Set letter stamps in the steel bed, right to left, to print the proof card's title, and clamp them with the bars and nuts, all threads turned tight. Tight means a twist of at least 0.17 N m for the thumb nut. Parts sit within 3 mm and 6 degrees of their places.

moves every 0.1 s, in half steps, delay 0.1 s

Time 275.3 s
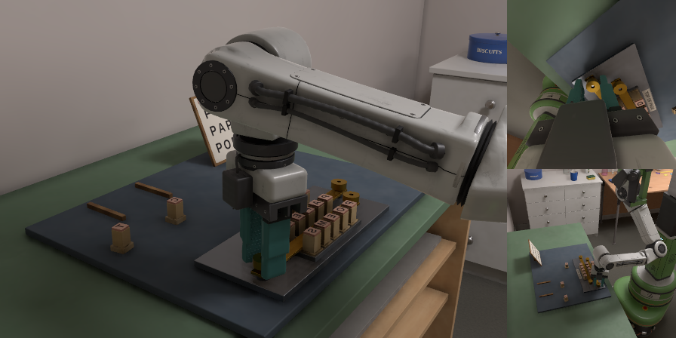C521 R504587392500600501439500579032e571538343

R500500500500394500500e501500502
R500500500502394499500e503504503
R500500500502394499500e503502501
R500500500500392500500e506508508
R500500500500392500500
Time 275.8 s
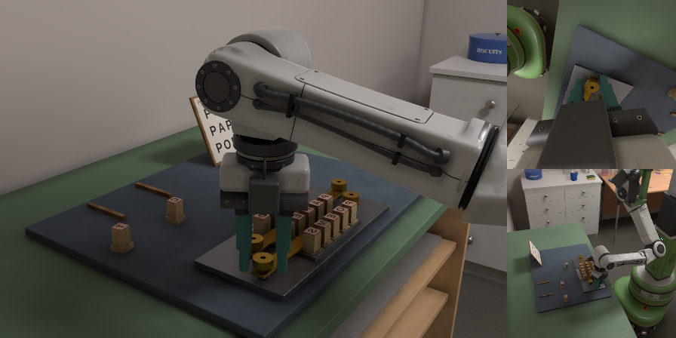C521 R503587392500600501400500494032e572540345

R500500500501394502500e525548552
R500498500501418502500
R500498500500458500500
hold
hold
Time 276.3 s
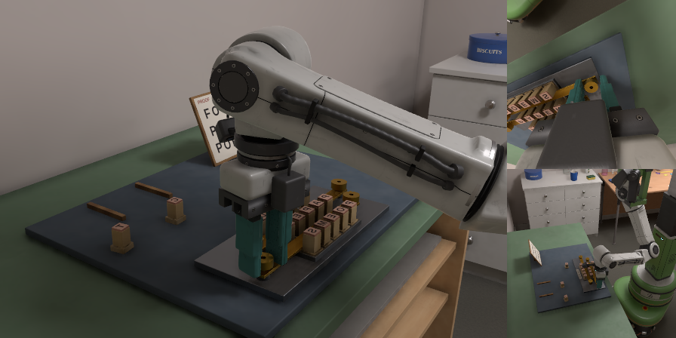C521 R503587392500600501427500432032e576548355

R500500500
R500500500500500500468
hold
hold
hold
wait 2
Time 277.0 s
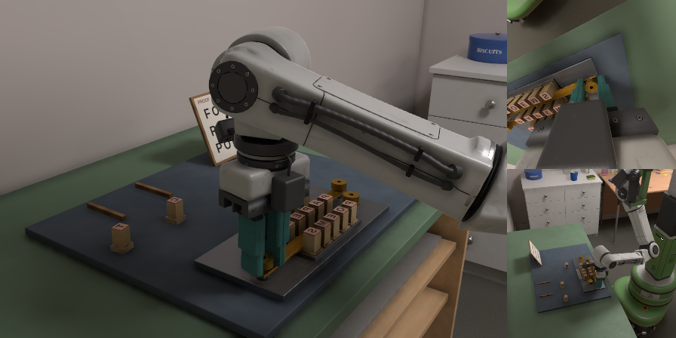C521 R504587392500600501427500432023e576548355

hold
hold
R497500499500524500500
R499500498500564500500
R499500498498594501500e476448440
R500500500498606501500
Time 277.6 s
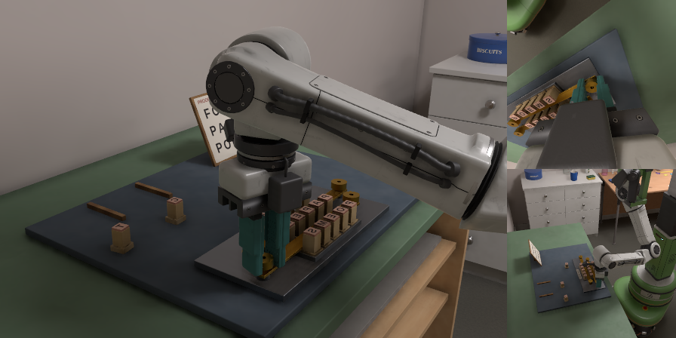C521 R504587392500600501414500449022e575545351

R500500500498608501500
R500500500498606501500
R502500499498606501500e464438452
R502500499498606501500
R503500501498606501500
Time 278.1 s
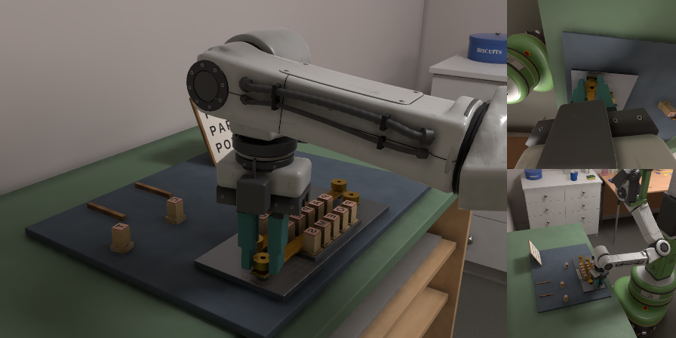C521 R503587392500600501409500541022e567530337

R503500501498606501500
R504500500500606500500
R504500498499604498500
R504500498497604499500e459440481
R504500498497606499500
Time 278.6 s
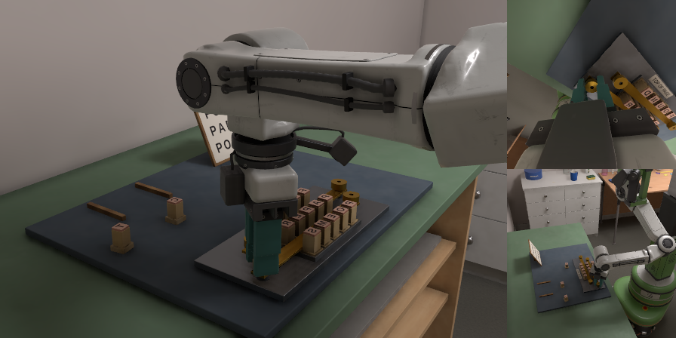C521 R503587392500600501482499598022e557516330

R506500498497606499500
R506500498498606501500
R506500498498606501500
R505500496497606499500
R505500496496606500500e460448502
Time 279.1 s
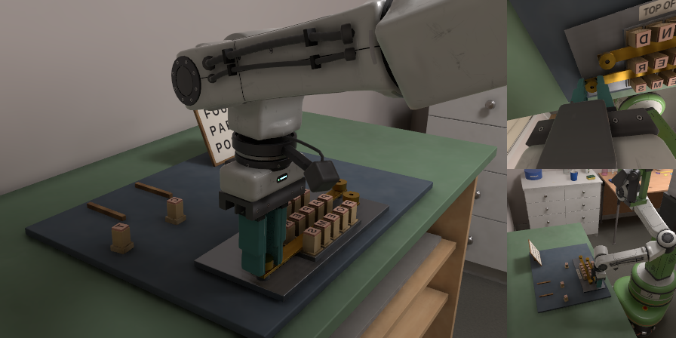C521 R503587392500600501571500570022e548502327

R505500496496606500500
R503500497496604502500
R503500497498604501500
R502500495498606501500
R502500495498606501500
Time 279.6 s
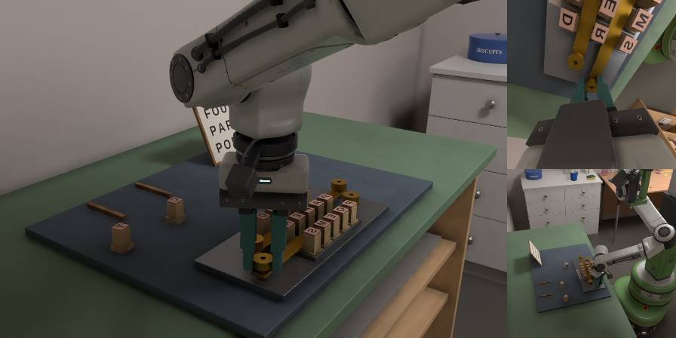C521 R503587392500600500598500482022e539490328

R502498495498606501500e486476504
R500500496496606502500e496496502
R500500496497582503500e509510496
R501498497499540503500
R501498497500512500500
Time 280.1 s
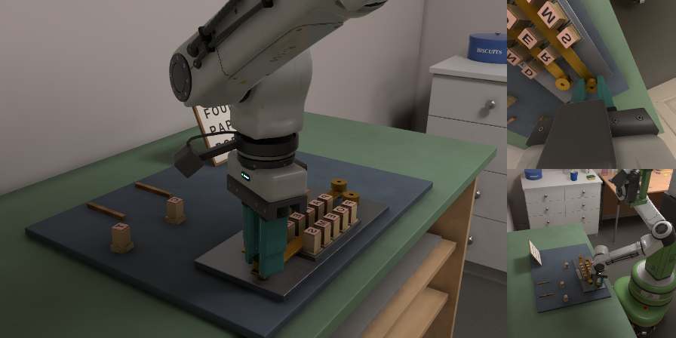C521 R503588392500600500546500411022e536485329

hold
hold
hold
R501498497500498500510
hold
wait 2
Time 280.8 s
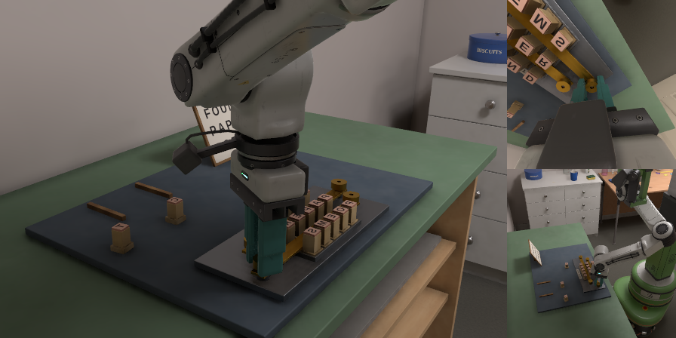C521 R503588392500600500541500409023e536485329

R500500500
hold
R500500500500476500500
R500500500500436500500
R500500500500404500500
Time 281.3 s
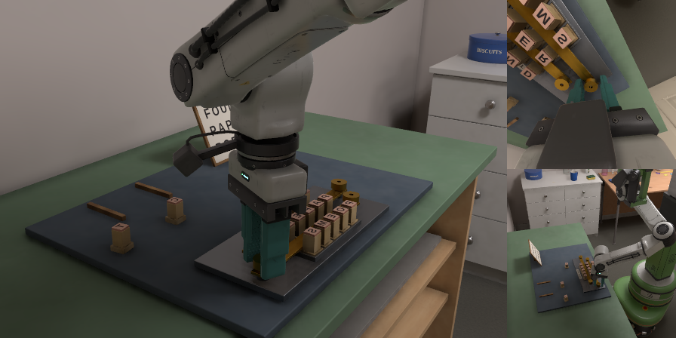C521 R503587392500600500553500415032e537486328

R500500500500394500500
R500500500500394500500
R500500500500394500500
R500498500500392500500
R500498500500392500500
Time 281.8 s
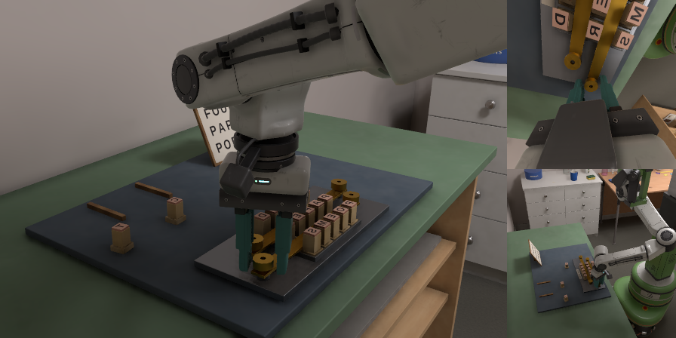C521 R503587392500600499600500495032e545498327

R500500500500394500500
R500500500500394500500
R501500502502394499500
R501500502502394499500
R500500500500394500500
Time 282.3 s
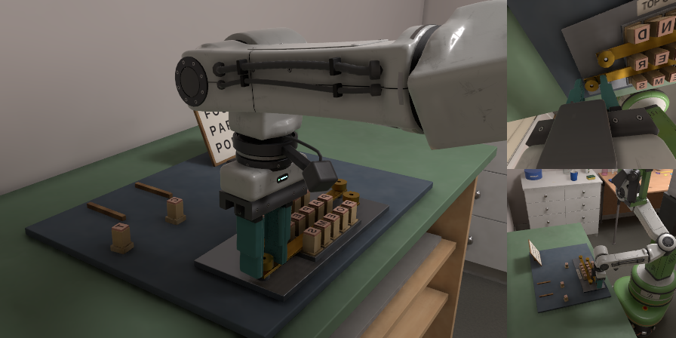C521 R503587392501600500560499580032e555512329

R500500500500394500500
R500500500500394500500e533550525
R500500500500392500500
R500500500500392500500
R500500500500394500500
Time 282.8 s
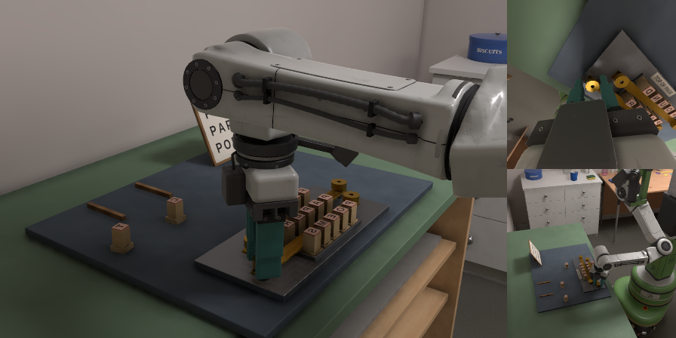C521 R503587392500600500466500594032e565527335

R500500500500394500500
R500500500500394500500e525544537
R500498500500394500500e515526524
R500498500500394500500e506510508
R500500500502394499500e503504503
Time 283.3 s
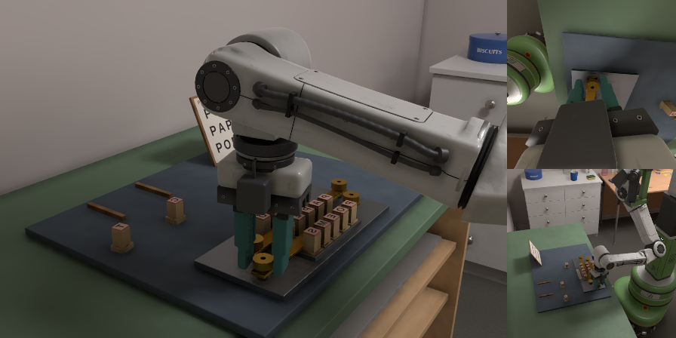C521 R503587392500600500403500524032e572540345

R500500500503394501500e511520521
R500500500500416500500
R500500500500458500500
hold
hold
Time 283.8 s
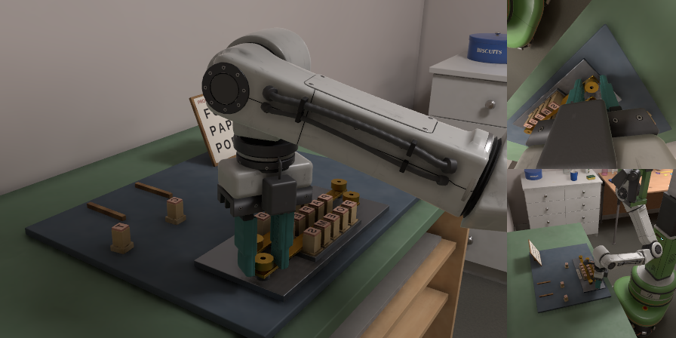C521 R503588392500600501409500458032e574544350

hold
R500498500500500500468
hold
hold
hold
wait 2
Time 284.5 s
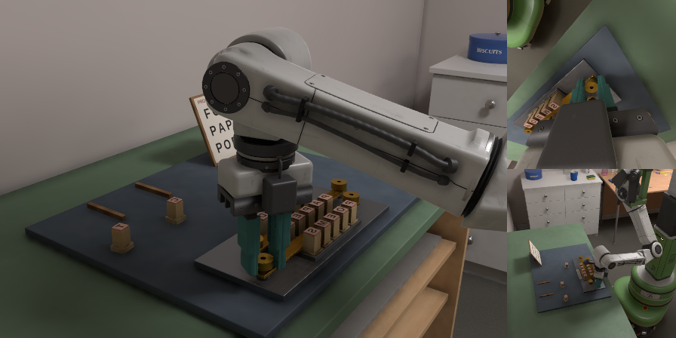C521 R504587392500600501409500458023e575544350

hold
hold
R498500501498522501500
R498500501498564501500
R500500500498594501500e473448446
R500500500500604500500
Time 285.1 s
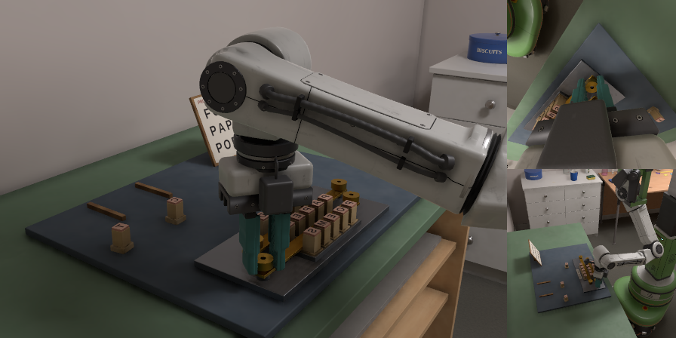C521 R504587392500600501403500478022e573541347

R501500502500606500500
R503500501498606501500e466440456
R503500501498604501500
R503500501500604500500
R504500500500606500500
